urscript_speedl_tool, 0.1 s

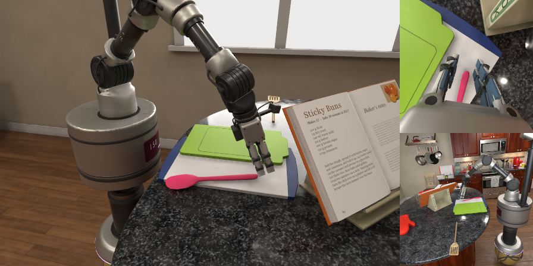R 172 441 673, 35 94 5, 8 3 -100, 44. Camera 503, -1 45 89, 100 1 0

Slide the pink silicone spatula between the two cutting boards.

speedl(in_tool([-0.093, 0.015, -0.002, 0.10, -0.68, 0.05]), a=5)
rq_move(161)
